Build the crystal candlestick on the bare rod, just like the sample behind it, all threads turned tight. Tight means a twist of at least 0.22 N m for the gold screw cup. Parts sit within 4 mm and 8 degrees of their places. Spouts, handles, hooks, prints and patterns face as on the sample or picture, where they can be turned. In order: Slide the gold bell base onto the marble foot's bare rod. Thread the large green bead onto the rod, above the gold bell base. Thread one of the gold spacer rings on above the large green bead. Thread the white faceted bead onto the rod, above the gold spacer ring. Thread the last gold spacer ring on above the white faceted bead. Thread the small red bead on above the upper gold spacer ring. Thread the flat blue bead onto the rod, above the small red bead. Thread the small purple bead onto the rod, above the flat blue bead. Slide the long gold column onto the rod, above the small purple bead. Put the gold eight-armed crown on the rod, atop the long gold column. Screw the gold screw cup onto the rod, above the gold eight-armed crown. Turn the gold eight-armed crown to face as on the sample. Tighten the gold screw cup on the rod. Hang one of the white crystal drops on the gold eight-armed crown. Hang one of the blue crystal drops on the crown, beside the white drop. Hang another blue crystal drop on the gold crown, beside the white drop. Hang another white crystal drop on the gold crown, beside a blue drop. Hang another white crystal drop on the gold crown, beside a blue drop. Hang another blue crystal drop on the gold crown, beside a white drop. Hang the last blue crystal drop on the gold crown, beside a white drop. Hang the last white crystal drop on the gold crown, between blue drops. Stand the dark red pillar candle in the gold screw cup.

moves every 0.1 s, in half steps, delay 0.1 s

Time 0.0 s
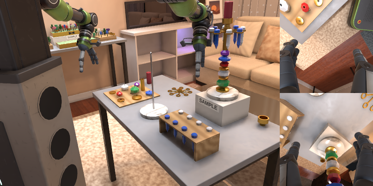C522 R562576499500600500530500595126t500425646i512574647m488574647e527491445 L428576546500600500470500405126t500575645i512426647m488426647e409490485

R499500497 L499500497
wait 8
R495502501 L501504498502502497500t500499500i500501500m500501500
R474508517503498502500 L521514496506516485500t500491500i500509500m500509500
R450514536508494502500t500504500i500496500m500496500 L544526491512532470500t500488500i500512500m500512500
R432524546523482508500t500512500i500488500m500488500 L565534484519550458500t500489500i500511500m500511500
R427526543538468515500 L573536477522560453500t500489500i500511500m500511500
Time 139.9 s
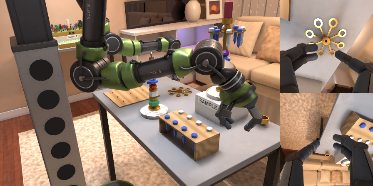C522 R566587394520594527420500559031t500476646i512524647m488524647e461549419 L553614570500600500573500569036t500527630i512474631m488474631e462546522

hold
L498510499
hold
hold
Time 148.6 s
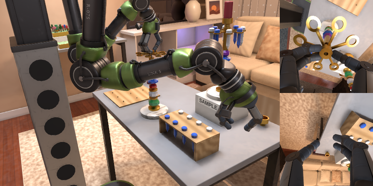C522 R566587393520594527420500559031t500476646i512524647m488524647e461549419 L511557508496600496569506572019t500519630i512483630m488483631e432552507

Lt500498499i500502499m500502499
L497512501t500501500i500499500m500499500
Lt500502500i500498500m500498500
Lt500504500i500497500m500496500
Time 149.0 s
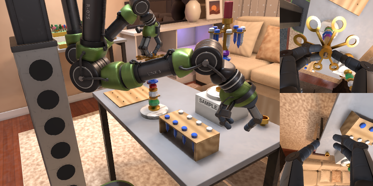C522 R566586393520594527420500559031t500476646i512524647m488524647e461549419 L511561508496600496569506572019t500519630i512482631m488483631e429552508

Lt500506501i500495500m500495500
Lt500509501i500493500m500492500
Lt500509501m500494500
Lt500508500
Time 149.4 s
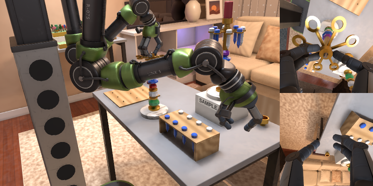C522 R566587393520594527420500559031t500476646i512524647m488524647e461549419 L511561508496600496569506572028t500523629i512477631m488478631e429552508

Lt500506500
hold
Lt500499500
Lt500497500
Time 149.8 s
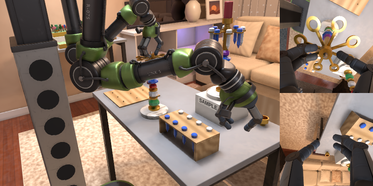C522 R566587393520594527420500559031t500476646i512524647m488524647e461549419 L511561508496600496569506572040t500531629i512474631m488474631e429552508

Lt500496500
hold
hold
hold
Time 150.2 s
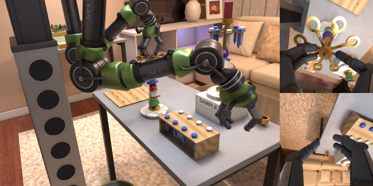C522 R566587393520594527420500559031t500476646i512524647m488524647e461549419 L510561508496600496569506572037t500528629i512474631m488474631e429552508

R514508520497494501500t500496500i500504500m500504500 L498478499
R533516542495488501500t500488500i500511500m500511500 L498456503
R556524571492480502500i500511500m500511500 L496450530500494500500
R571530589490474501500 L492462562498488499500
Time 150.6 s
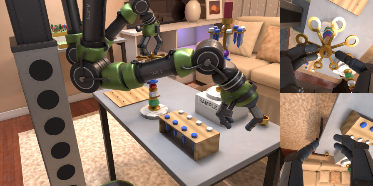C522 R568587396519594527418500558038t500472646i512527647m488527647e462550418 L510558508496600496569506572036t500527629i512474631m488474631e431552507

R581532600487470502500 L483488598497482501500
R583534605487466502500 L472508622497478498500
R583534608485464503500 L458526633497474498500
R583534608485462503500 L446536635498472496500
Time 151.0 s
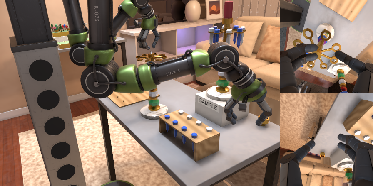C522 R580592410514596523410502544054t500464646i512535647m488535647e471552411 L509554520496600494563507577036t500527629i512474631m488474631e433552508

R585534609485460503500 L434542631496468495500
R585534609485460503500 L424546625495466493500
R585534609485460503500 L414558605492460491500
R585534609485460503500 L409570579488454489500
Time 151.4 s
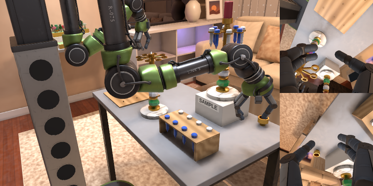C522 R593598426507598517403503524054t500464646i512535647m488535647e486552411 L500560541500600490550509586036t500527629i512474631m488474631e425552505

R584536606485460503500 L425582519483454490500
R584536606485462503500 L448586459481456494500
R583536605485464503500 L472584408481462496500
R583538605486466501500 L487578382484470500500
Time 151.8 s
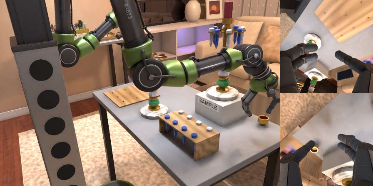C522 R607603443502600509400502503054t500464646i512535647m488535647e504550416 L489571548508598482529514595036t500527629i512474631m488474631e414550496

R576538597487470502500 L486574372487474502500
R566538586490476501500 L477574371491476504500
R552536567495484501500 L459576378498474503500
R536534546 L443578387504474500500
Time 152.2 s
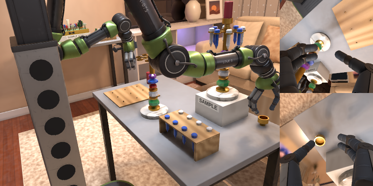C522 R619609458500600501401500486054t500464646i512535647m488535647e522543425 L487583529511597477513522597036t500527629i512474631m488474631e399546496

R519524527 L426576412513474494500
R507514511501498498500 L415572435520476489500
L414564465525480480500
L423550497529484470500
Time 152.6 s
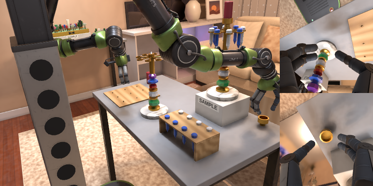C522 R624614464499600500402499482054t500464646i512535647m488535647e529538429 L477595513515598484500516599036t500527629i512474631m488474631e383539511

L435536521530490464500
R500502500 L458522525521494471500
L478510518
hold
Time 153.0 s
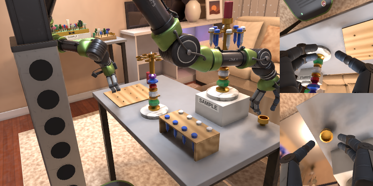C522 R624614464500600500402500482054t500464646i512535647m488535647e529538429 L466601514530595500494502600036t500527629i512474631m488474631e377530537

L497502501502500497500
hold
hold
hold
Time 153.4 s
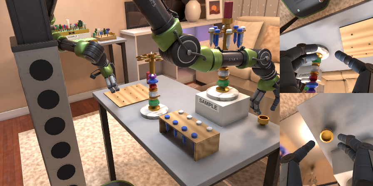C522 R624614464500600500402500482054t500464646i512535647m488535647e529538429 L466602515534594502494500600036t500527629i512474631m488474631e378529541

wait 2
R501502498
hold
L498502496
hold
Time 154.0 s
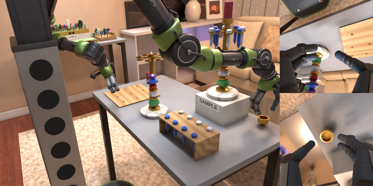C522 R624614464500600500402500482054t500464646i512535647m488535647e529538429 L466602515534594502494500600036t500527629i512474631m488474631e378529541

R500500500 L499502497
hold
hold
hold
R500518500
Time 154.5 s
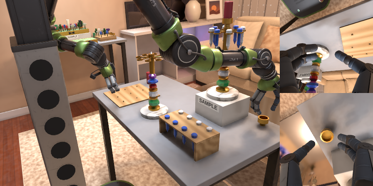C522 R624614464500600500402500482054t500464646i512535647m488535647e529538429 L466602515534594502494500600036t500527629i512474631m488474631e378529542

R498534499
R498546499
R498550499
R498544499
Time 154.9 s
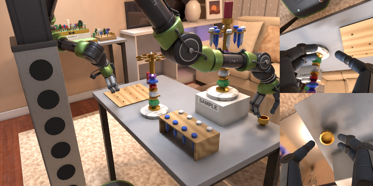C522 R624618465500600500402500482054t500464646i512535647m488535647e531537430 L466602515534594502494500600036t500527629i512474631m488474631e378529542

R498536499
R498526499
R498520499
hold
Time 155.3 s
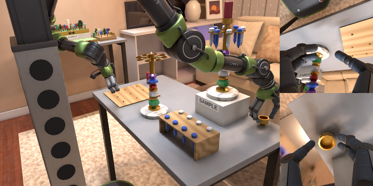C522 R624624464500600500402500482054t500464646i512535647m488535647e533536431 L466602515534594502494500600036t500527629i512474631m488474631e378529542

R500508500
hold
Rt500504500i500496500m500496500
Rt500512500i500488500m500488500
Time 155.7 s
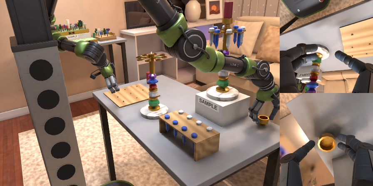C522 R624625465500600500402500482054t500464646i512535647m488535647e534535431 L466602515534594502494500600036t500527629i512474631m488474631e378529542

Rt500512500i500488500m500488500
Rt500513500i500488500m500488500
Rt500502499i500499499m500499499
Rt500506497i500496498m500497498
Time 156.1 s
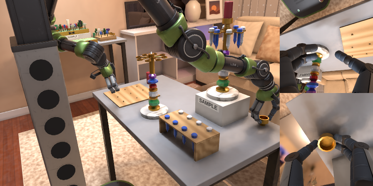C522 R624625465500600500402500482035t500473647i512526647m488525647e534535431 L466602515534594502494500600036t500527629i512474631m488474631e378529542

Rt500511495i500492497m500493497
Rt500513495i500490497m500491497
Rt500512497i500489498m500490498
Ri500489497
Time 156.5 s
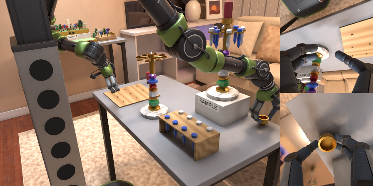C522 R624625465500600500402500482033t500475644i512526646m488525646e534535431 L466602515534594502494500600036t500527629i512474631m488474631e378529542

hold
hold
L498500499
R501494498e500494500 L498494499e499492502
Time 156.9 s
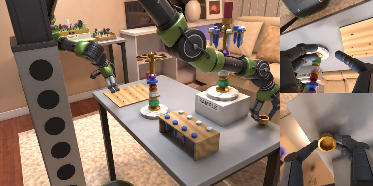C522 R624625465500600500402500482033t500475645i512526646m488525646e534535431 L466602515534594502494500600036t500527629i512474631m488474631e378529542

R501482498e500482500 L498482499e499480502
R501466498e500464500 L498468499e499464502
R498452499e497454501 L498452499e497450501
R498436499e492450498 L499438497e497442501
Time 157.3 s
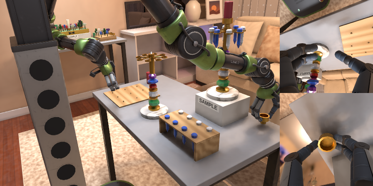C522 R624622465500600500402500482033t500475645i512526646m488525646e534533431 L466598515534594502494500600036t500527629i512474631m488474631e378526542

R498434499e492448498 L499434497e497440501
R498436499e496446500 L499436497e497440501
R498438499e496444500 L498438499e497440501
R498440499e497442501 L498440499e497440501
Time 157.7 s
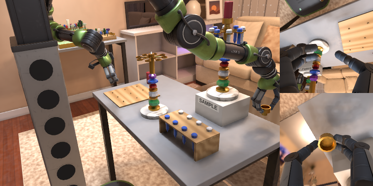C522 R624611464500600500402500482033t500475645i512526646m488525646e533525431 L466588515534594502494500600036t500527629i512474631m488474631e378517542

R500442500e500442500 L498442499e498440499
R500444500e500442500 L498444499e498440499
R500446500e502442501 L498446499e498442499
R498444499e500444500 L498446499e498442499
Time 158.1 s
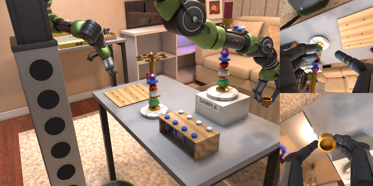C522 R624602465500600500402500482033t500475645i512526646m488525646e533516431 L466579515534594502494500600036t500527629i512474631m488474631e378508542

R498446499e500442500 L498448499e498442499
R498444499e500442500 L498446499e498440499
R498446499e502440501 L499446497e498440499
R501452498e505436503 L499452497e501442498
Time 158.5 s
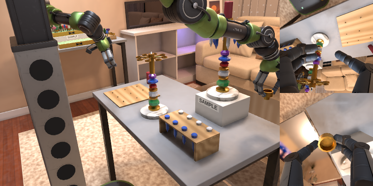C522 R624593465500600500402500482033t500475645i512526646m488525646e533507431 L466570515534594502494500600036t500527629i512474631m488474631e378499542

R501466498e507446504 L499466497e501454498
hold
hold
hold
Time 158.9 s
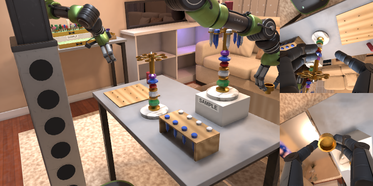C522 R624588464500600500402500482033t500475645i512526646m488525646e534498431 L466565515534594502494500600036t500527629i512474631m488474631e378492542

R500498500
R498498499 L497500498
hold
hold
B499501498
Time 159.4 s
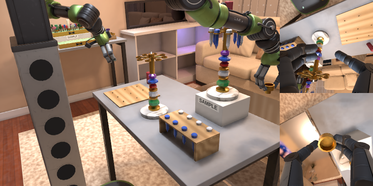C522 R624588465500600500402500482033t500475645i512526646m488525646e534497431 L466564515534594502494500600036t500527629i512474631m488474631e378491542

B497504490
B492510476
B487517461
B483522449
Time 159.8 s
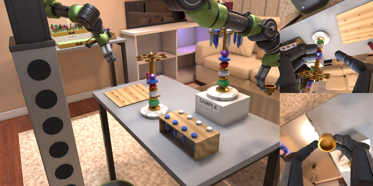C522 R623588459500600500401500485033t500475645i512526646m488525646e531498429 L466564515534594501497500600036t500527629i512474631m488474631e379491545

B481527439
B478530432
B477532428
B478532427
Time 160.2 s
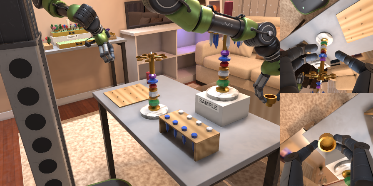C522 R609588433500600501400500502033t500475645i512526646m488525646e513498419 L464564516534594495515500599036t500527629i512474631m488474631e385491561

B479530430
B481527436
B483523446
B487519457
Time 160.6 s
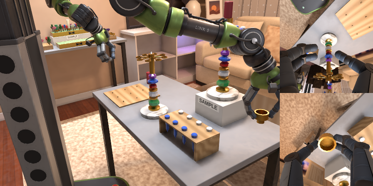C522 R588587407500600500403500523033t500475645i512526646m488525646e492497412 L464564517532594488535500594036t500527629i512474631m488474631e394491576

B491512472
B495505487
hold
hold
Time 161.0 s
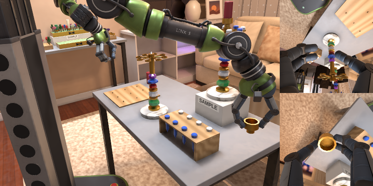C522 R577587396500600500405500532033t500475645i512526646m488525646e482497411 L463564517531594485543500590036t500527629i512474631m488474631e400491583

hold
hold
hold
hold
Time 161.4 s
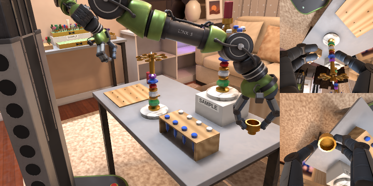C522 R578588396500600501405500532033t500475645i512526646m488525646e482497410 L464564517531594485543500590036t500527629i512474631m488474631e400491583

hold
hold
hold
R496496523500496500500
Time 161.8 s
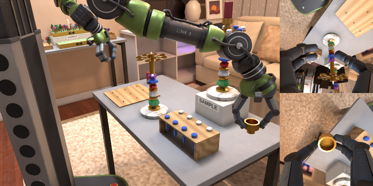C522 R577587396500600500405500532033t500475645i512526646m488525646e482498411 L463564517531594485543500590036t500527629i512474631m488474631e400491583

R491490552500492500500
R481480590498486499500
R473472616498482499500
R461464632498478499500
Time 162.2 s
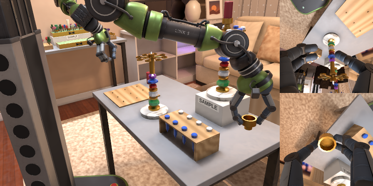C522 R576586402500600500404500528033t500475645i512526646m488525646e479500413 L464564517531594485543500590036t500527629i512474631m488474631e400491583

R452460636497478501500
R441456635499478502500
R434454631500478500500
R424452625500478500500
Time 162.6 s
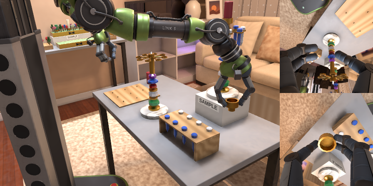C522 R570580423500600498401501517033t500475645i512526646m488525646e469506420 L463564517531594485543500590036t500527629i512474631m488474631e400491583

R416450618500476500500
R409446611500476500500
R404442607502478501500
R402440603502476501500
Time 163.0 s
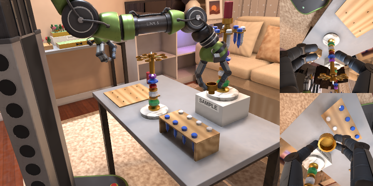C522 R558572442501600498400501505033t500475645i512526646m488525646e456510424 L463564517531594485543500590036t500527629i512474631m488474631e400491583

R402438603502476501500
R404438604502474501500
R407436606502472501500
R412436609502468501500
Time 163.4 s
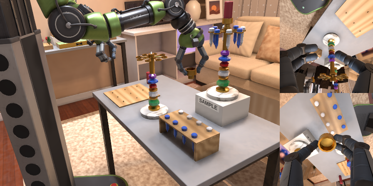C522 R543562459501600498400501492033t500475645i512526646m488525646e445513425 L463564517531594485543500590036t500527629i512474631m488474631e400491583

R418436612501466503500
R422438617501464503500
R426440621501464503500
R428444622502462501500
